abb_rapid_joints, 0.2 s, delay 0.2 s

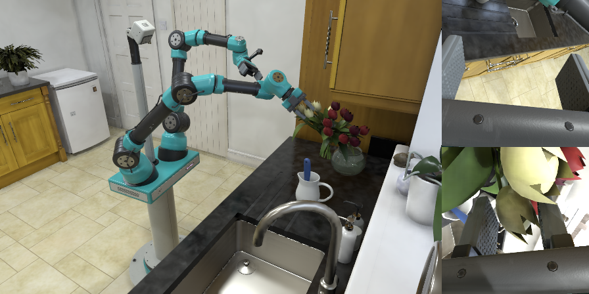R joints -33 48 65 -64 42 136, 822 69 1251, 80 0 -59, 57 31 77, 41. L joints 2 -9 105 52 45 131, 478 277 1326, 68 -67 -29, -49 -71 51, 94. Camera 1121 -1214 1748, -44 78 -46, 88 48 -3
T_ROB_R: MoveAbsJ [-32.8,47.6,65.4,-64.3,42.4,135.5], vmax, fine, tool0;
T_ROB_R: g_MoveTo 41.3;
T_ROB_L: MoveAbsJ [2.0,-9.3,105.1,51.9,45.1,130.8], vmax, fine, tool0;
T_ROB_L: g_MoveTo 94.0;

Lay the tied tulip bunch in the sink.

T_ROB_R: MoveAbsJ [-33.6,34.6,83.0,-59.6,39.1,128.3], vmax, fine, tool0;
T_ROB_R: g_MoveTo 31.2;
T_ROB_L: MoveAbsJ [2.0,-9.3,105.1,51.8,45.0,130.8], vmax, fine, tool0;
